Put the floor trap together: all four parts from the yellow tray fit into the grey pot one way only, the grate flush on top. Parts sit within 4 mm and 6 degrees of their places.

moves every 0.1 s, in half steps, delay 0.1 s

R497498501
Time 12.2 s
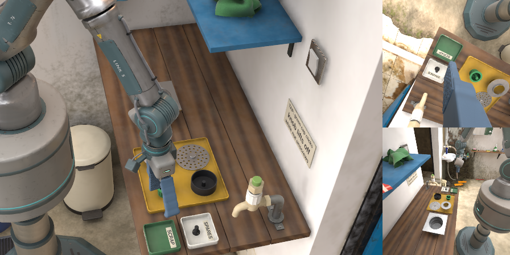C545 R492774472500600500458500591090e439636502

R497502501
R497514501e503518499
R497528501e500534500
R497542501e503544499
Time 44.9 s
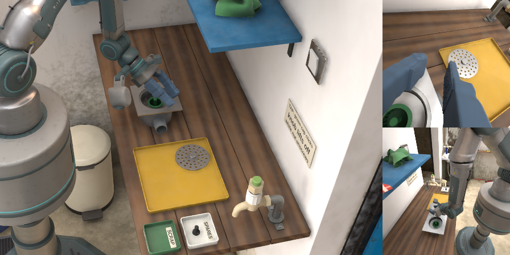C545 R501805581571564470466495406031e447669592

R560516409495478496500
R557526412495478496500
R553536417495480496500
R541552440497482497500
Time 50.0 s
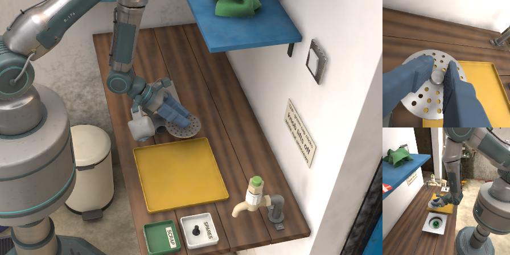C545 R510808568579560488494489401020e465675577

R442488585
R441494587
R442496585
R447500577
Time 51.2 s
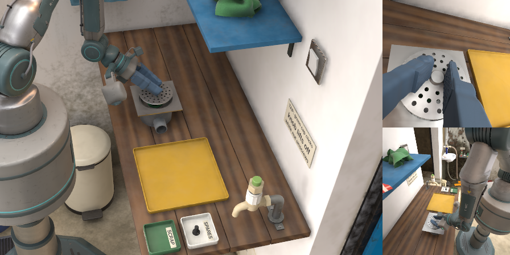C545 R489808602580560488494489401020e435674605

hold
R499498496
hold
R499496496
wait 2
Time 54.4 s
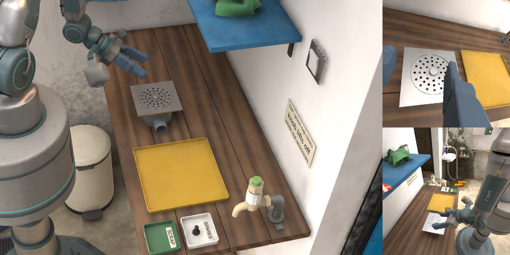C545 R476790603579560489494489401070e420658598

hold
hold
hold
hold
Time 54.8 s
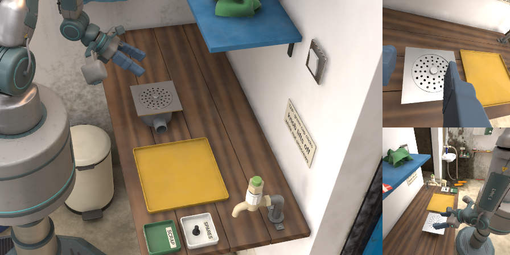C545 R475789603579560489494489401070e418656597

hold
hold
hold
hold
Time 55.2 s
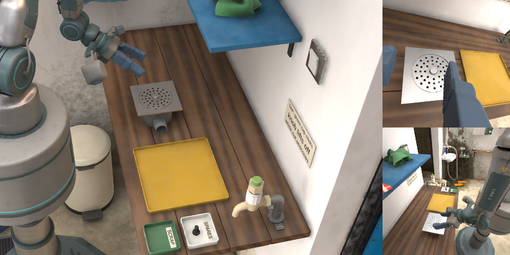C545 R475789603579560489494489401070e418656597

hold
hold
hold
hold
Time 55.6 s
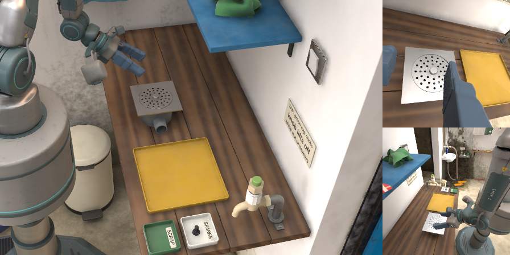C545 R475789603579560489494489401070e418656597

done
